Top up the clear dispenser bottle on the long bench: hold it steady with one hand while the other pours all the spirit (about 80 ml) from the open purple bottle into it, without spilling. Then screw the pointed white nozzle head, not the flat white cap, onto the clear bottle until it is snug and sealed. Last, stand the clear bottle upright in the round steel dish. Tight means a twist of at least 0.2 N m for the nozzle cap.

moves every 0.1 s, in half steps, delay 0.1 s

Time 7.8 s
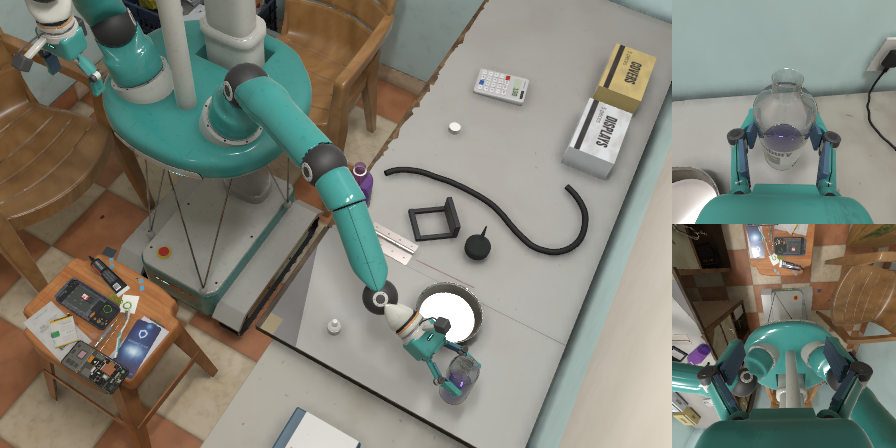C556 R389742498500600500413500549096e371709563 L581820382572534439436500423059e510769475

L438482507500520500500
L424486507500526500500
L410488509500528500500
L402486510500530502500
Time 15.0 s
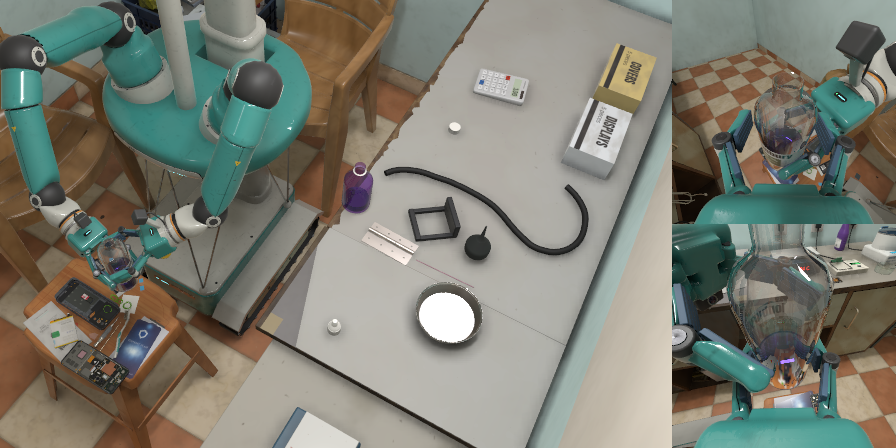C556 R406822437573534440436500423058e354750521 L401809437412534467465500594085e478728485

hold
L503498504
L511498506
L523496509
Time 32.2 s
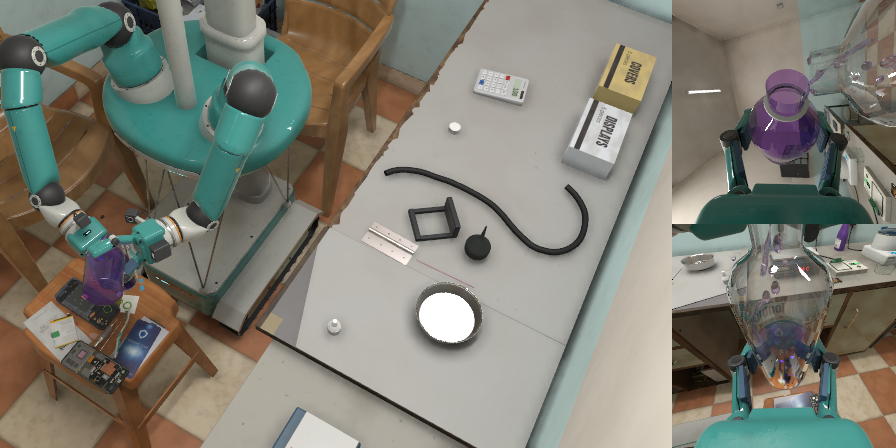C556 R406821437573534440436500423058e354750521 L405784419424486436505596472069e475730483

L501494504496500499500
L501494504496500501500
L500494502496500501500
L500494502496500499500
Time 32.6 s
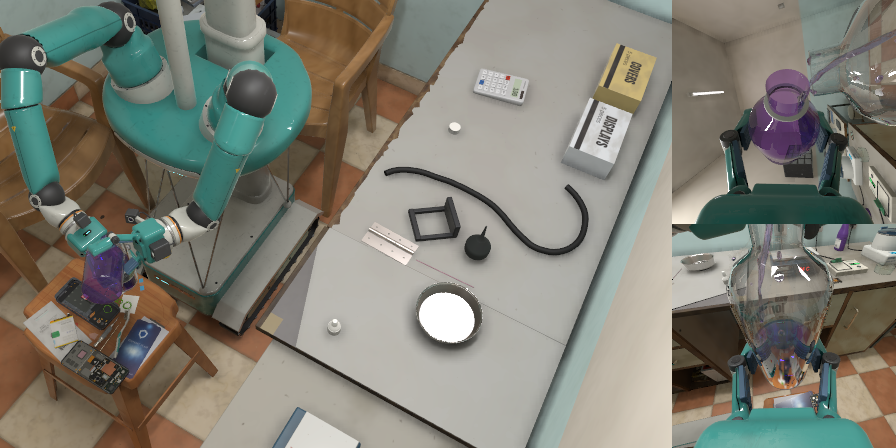C556 R406821437573534440436500423058e354750521 L405784419424484437506595469069e475731482

L501494504496500499500
L501494504496500499500
L500494502496500499500
L500494502496500501500
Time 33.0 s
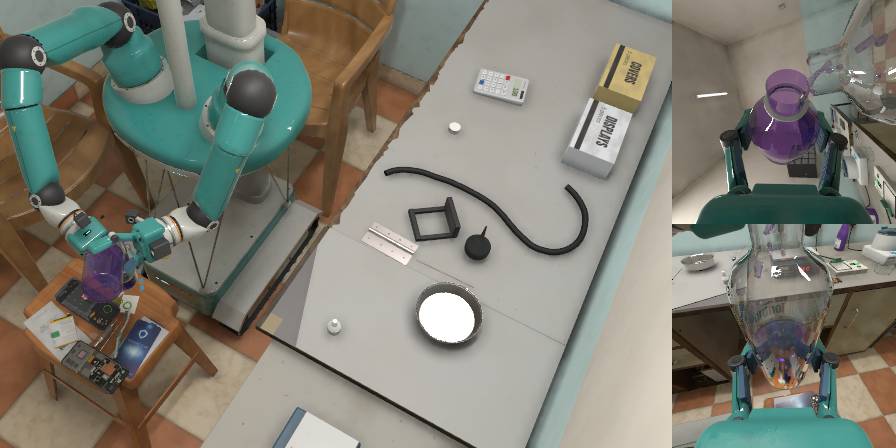C556 R406821437573534440436500423058e354750521 L405783420424483437507594466069e475731482

L501496504496500501500
L501496504496500499500
L500494502494500499500
L500492502
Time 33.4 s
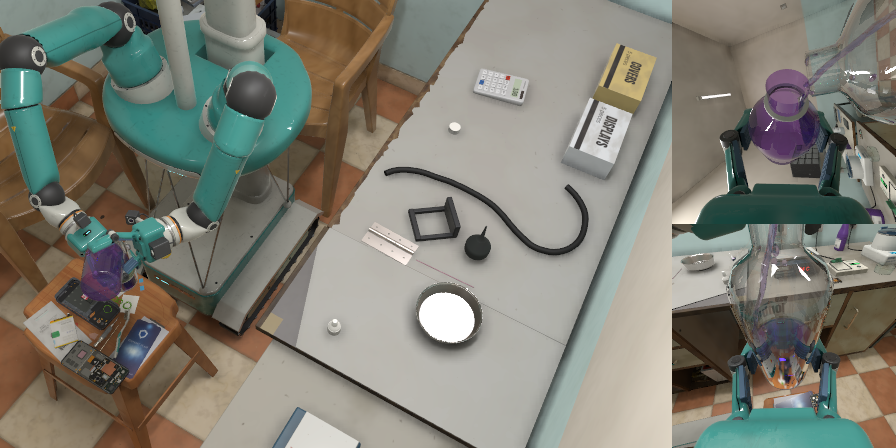C556 R406821437573534440436500423058e354750521 L405783420424481438507593463069e475731482

L500494502496500501500
L501494504496500499500
L501494504496500499500
L501494504496500499500
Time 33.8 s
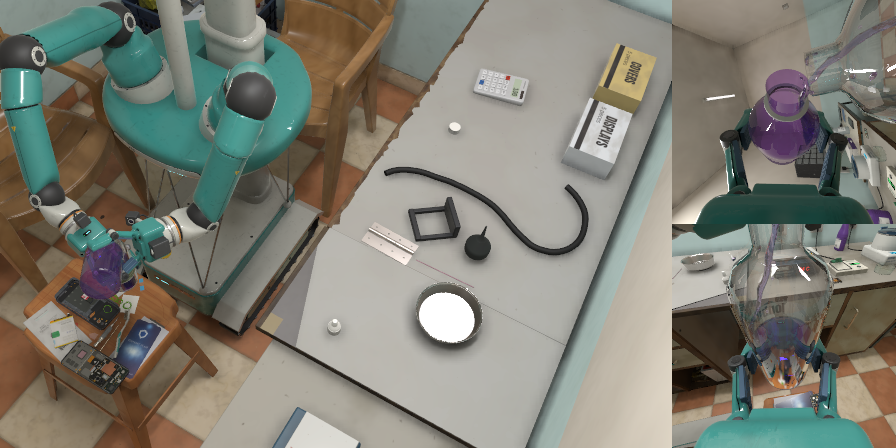C556 R406821437573534440436500423058e354750521 L405782420424480438508591460069e475731482

L500494502496500499500
L501494504494500501500
L501494504494500499500
L501494504494500499500
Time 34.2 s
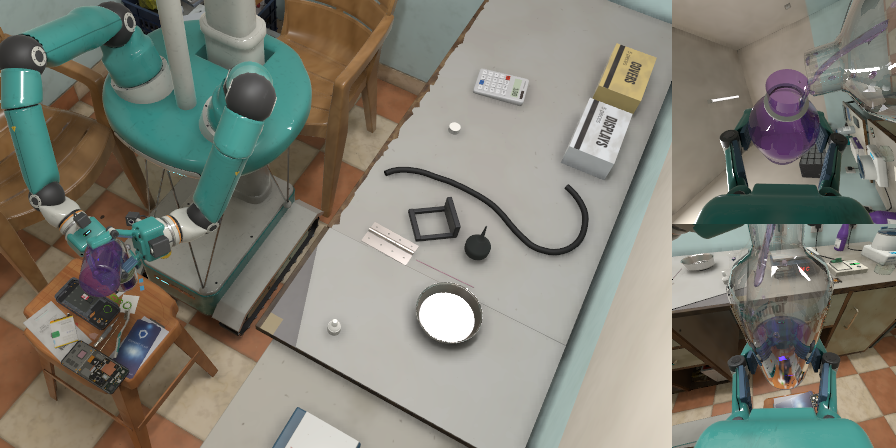C556 R406821437573534440436500423058e354750521 L404781421424478439509590457069e475732481

L501492504492500499500
L499494506492500499500
L499494506494502499500
L499494506494502499500
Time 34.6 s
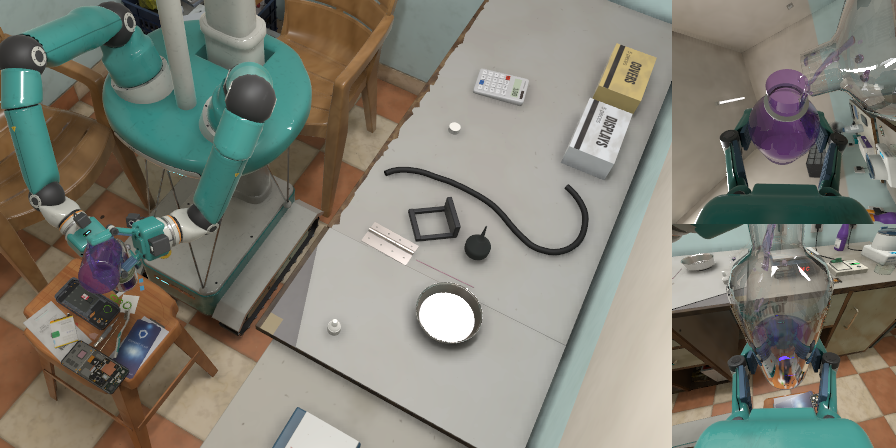C556 R406821437573534440436500423058e354750521 L404781422423475441509587452069e475732481

L501492504492500499500
L501492504492500499500
L501494504494500499500
L501494506492500497500
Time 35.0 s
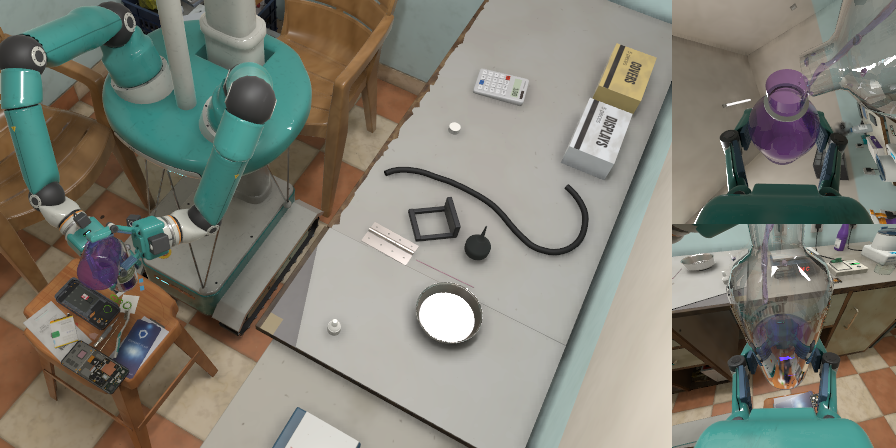C556 R406821437573534440436500423058e354750521 L404780422423473442509584447069e475733481

L499492508490500497500
L499490508490500497500
L499490508488500498500
L499490508488500498500
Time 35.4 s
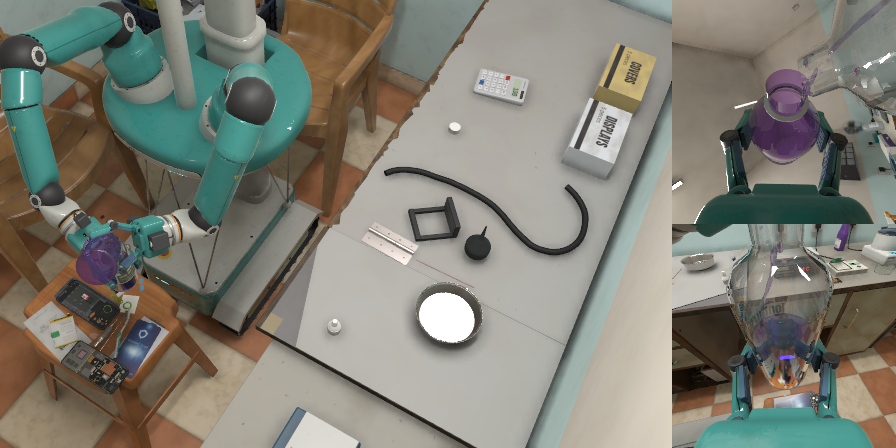C556 R406821437573534440436500423058e354750521 L404778424422469445512579440069e475733480

L499492508488500498500
L499492508488500498500
L499492508488500498500
L499492506490500499500
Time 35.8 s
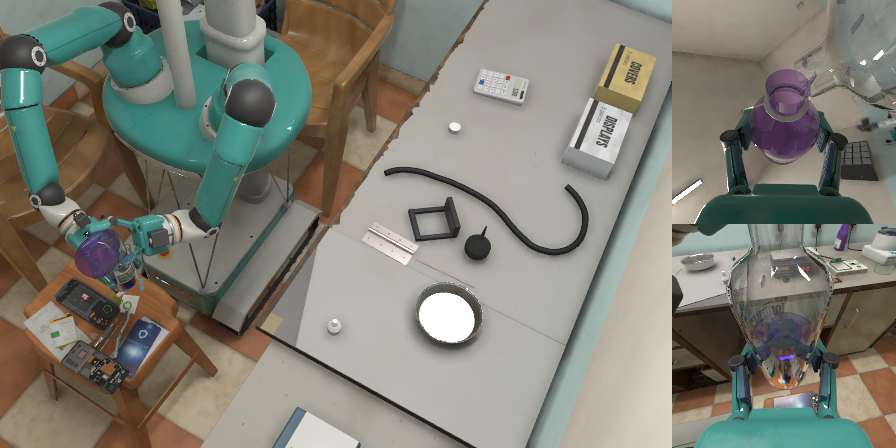C556 R406821437573534440436500423058e354750521 L404777425422466448513573433069e474734479

L501494504494500499500
L501496504
hold
hold
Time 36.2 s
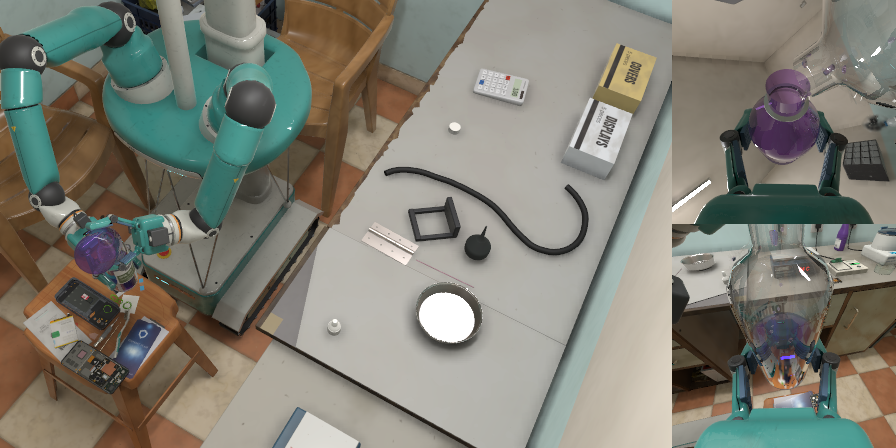C556 R406821437573534440436500423058e354750521 L404777425422465449513571431069e474734479

hold
hold
hold
hold
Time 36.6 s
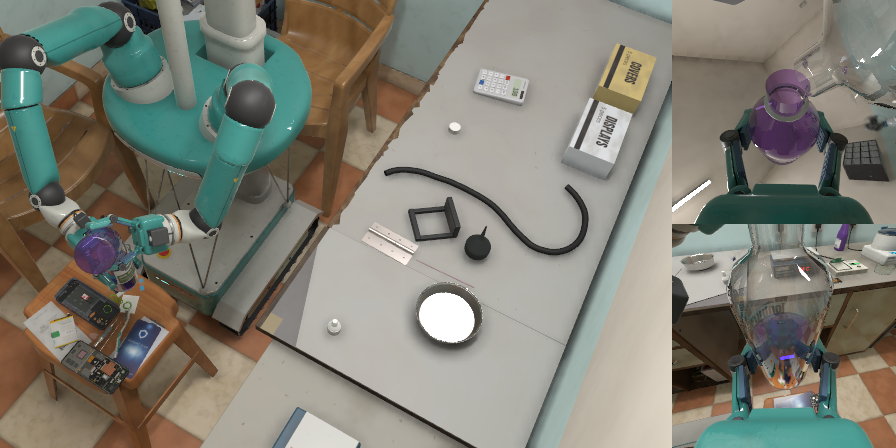C556 R406821437573534440436500423058e354750521 L404777425422465449513571431069e474734479

hold
hold
hold
hold
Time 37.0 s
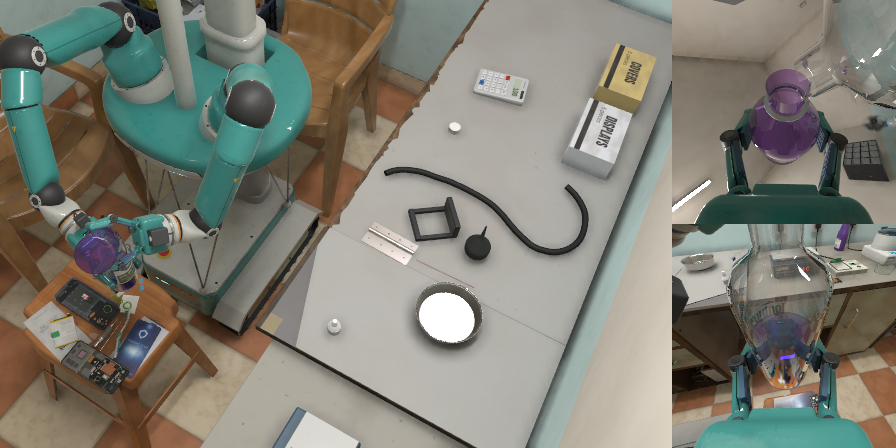C556 R406821437573534440436500423058e354750521 L404777425422465449513571431069e474734479

hold
hold
hold
hold
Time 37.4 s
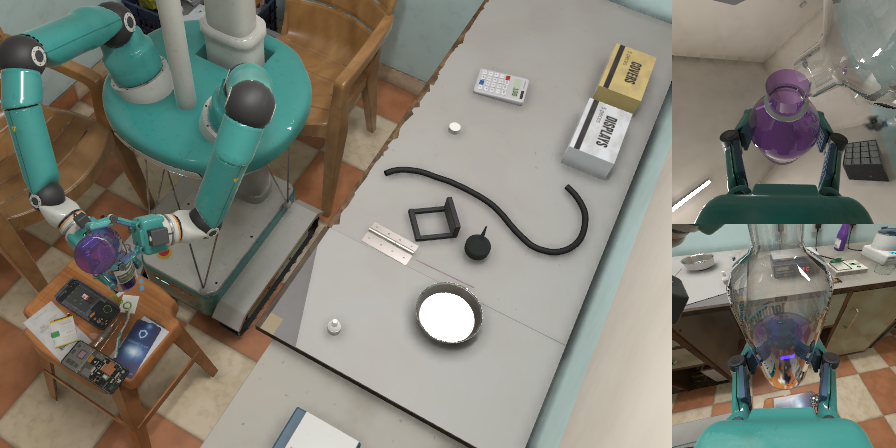C556 R406821437573534440436500423058e354750521 L404777425422465449513571431069e474734479

hold
hold
hold
hold
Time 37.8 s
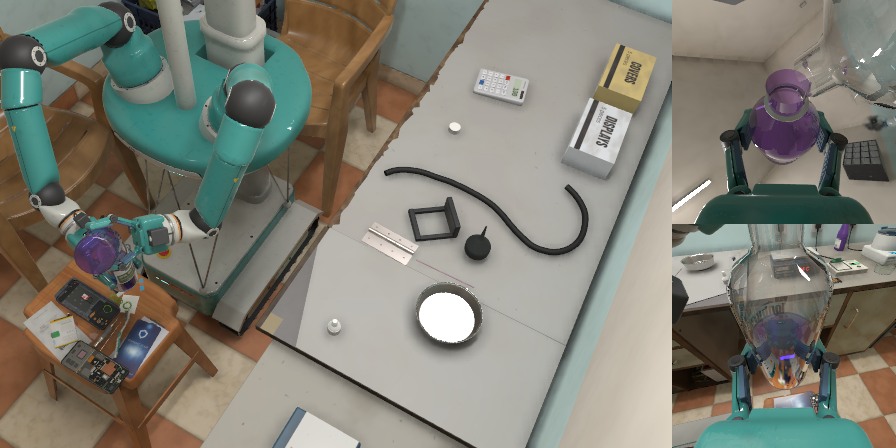C556 R406821437573534440436500423058e354750521 L404777425422465449513571431069e474734479

hold
hold
hold
hold
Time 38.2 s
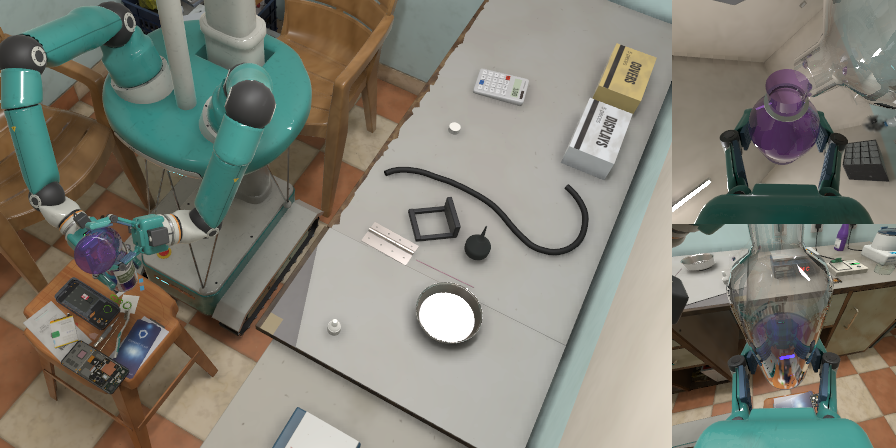C556 R406821437573534440436500423058e354750521 L404777425422465449513571431069e474734479

hold
hold
hold
hold
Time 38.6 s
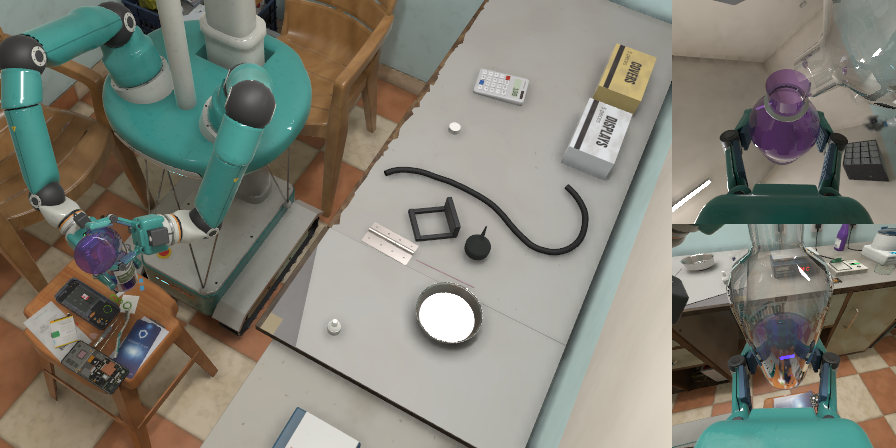C556 R406821437573534440436500423058e354750521 L404777425422465449513571431069e474734479

hold
hold
hold
hold
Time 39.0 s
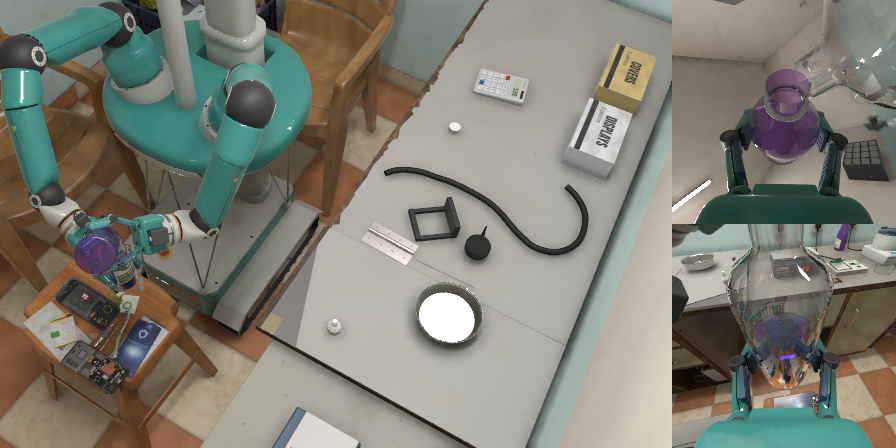C556 R406821437573534440436500423058e354750521 L404777425422465449513571431069e474734479

hold
hold
hold
hold
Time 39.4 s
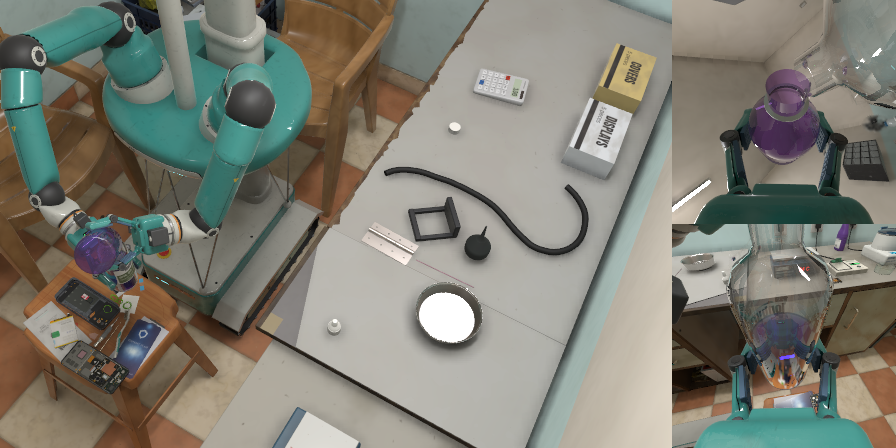C556 R406821437573534440436500423058e354750521 L404777425422465449513571431069e474734479

hold
hold
hold
hold
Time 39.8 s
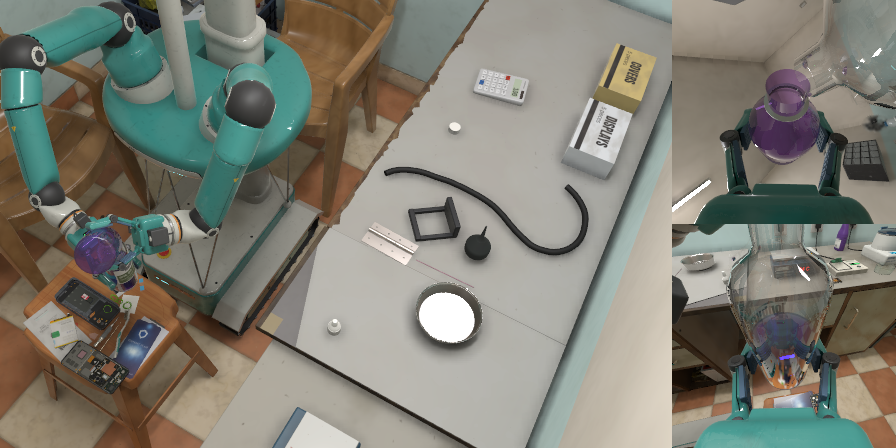C556 R406821437573534440436500423058e354750521 L404777425422465449513571431069e474734479

hold
hold
hold
hold
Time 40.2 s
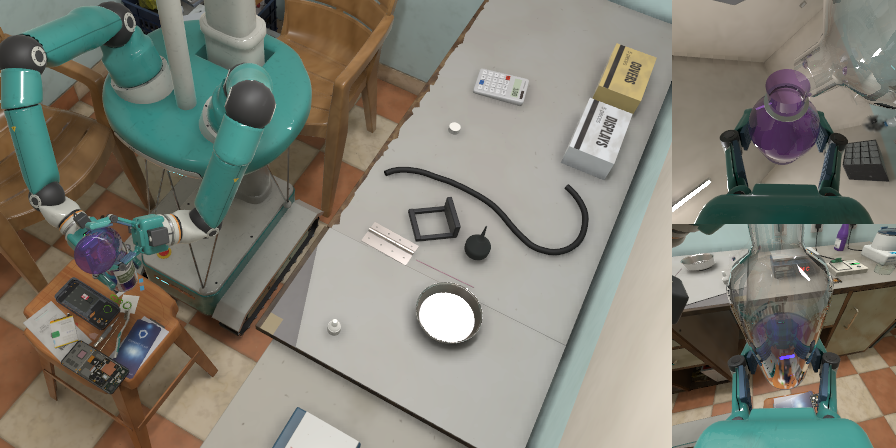C556 R406821437573534440436500423058e354750521 L404777425422465449513571431069e474734479

hold
L500496498504500501500
L501498494510500503500
L502498488521500503500
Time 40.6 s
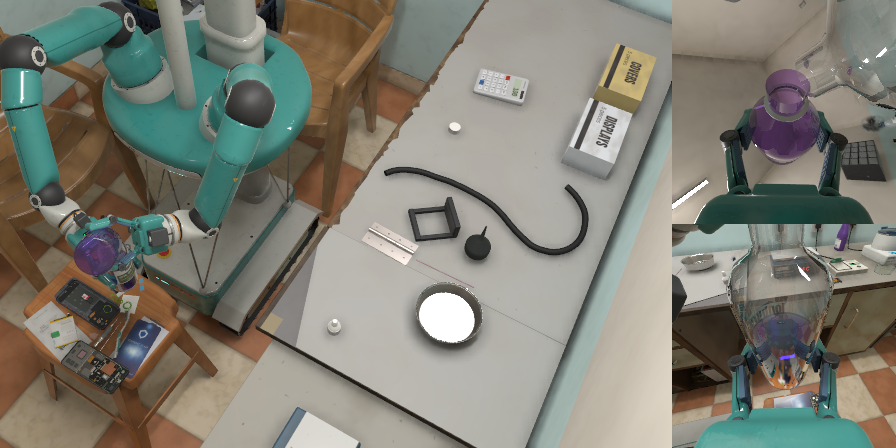C556 R406821437573534440436500423058e354750521 L403777425422465448513573433069e474734479

L505498481531500506500
L508500475542500508500
L512502470548500509500
L525506466552500511500
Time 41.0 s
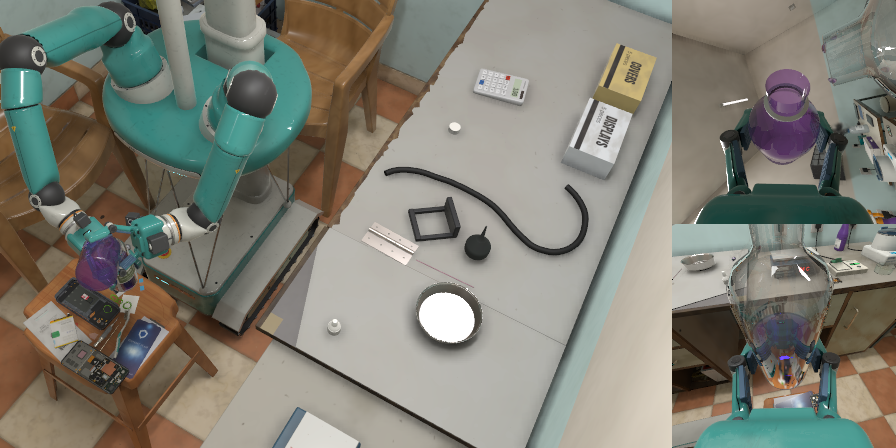C556 R406821437573534440436500423058e354750521 L405778420423477441508589454069e475731482

L542510466554500510500
L564518470554500510500
R500496502 L582522478556498512500
L593524487556498512500
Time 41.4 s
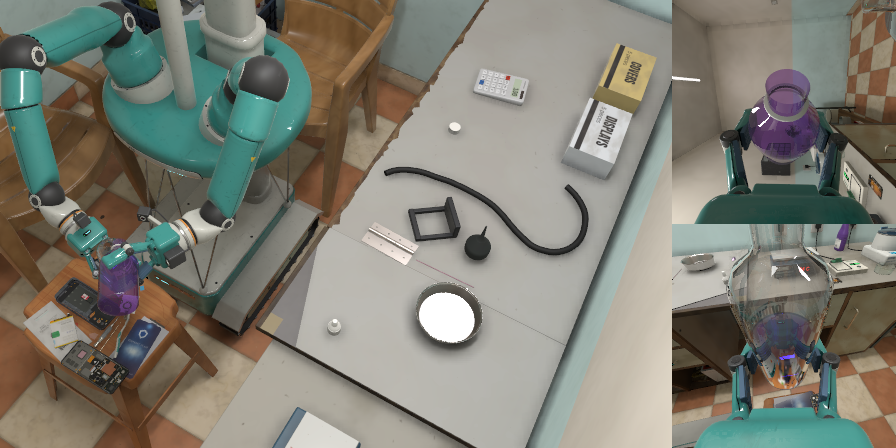C556 R406821437573534440436500423058e354750521 L418782412424500435500600500069e483726489

L598526496556498510500
L602528505554496512500
L601528516554494512500
L597526526554496512500
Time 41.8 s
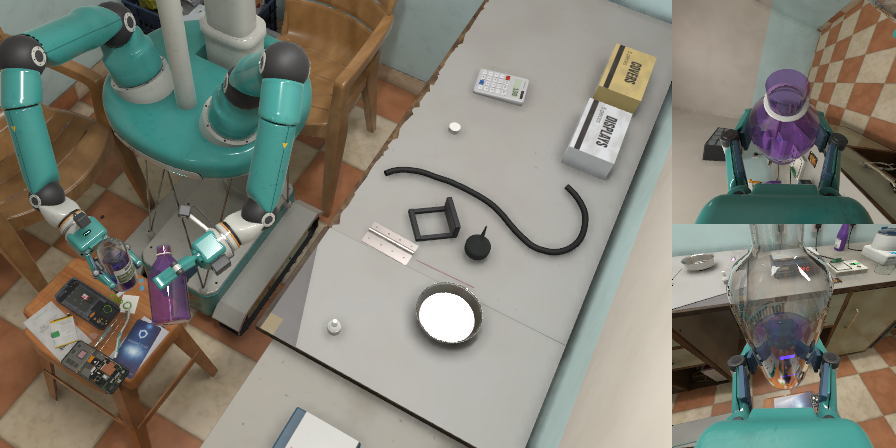C556 R406821437573534440436500423058e354750521 L441789412425521437491591541069e492723496

L594524535554496512500
L589526546552496513500
L584526552550496513500
L582526561550496513500
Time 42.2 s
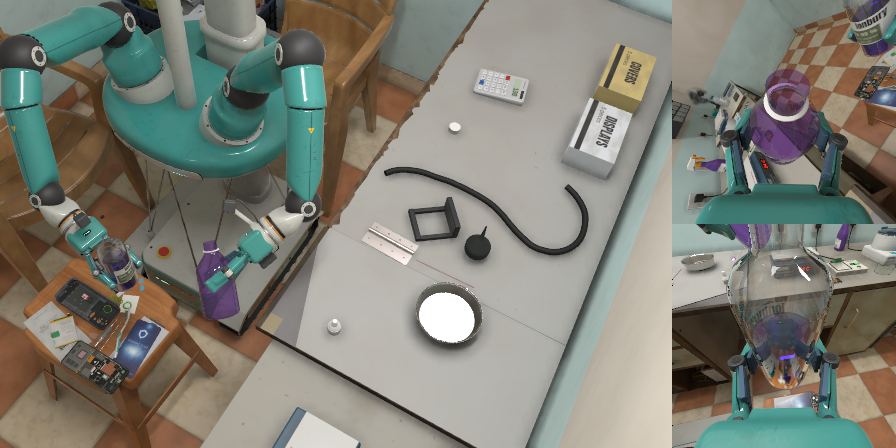C556 R406821437573534440436500423058e354750521 L459795420425536445483570569069e497722501

L576526568551498515500
L571524573549498515500
L568522577546498513500
L564520580544498514500
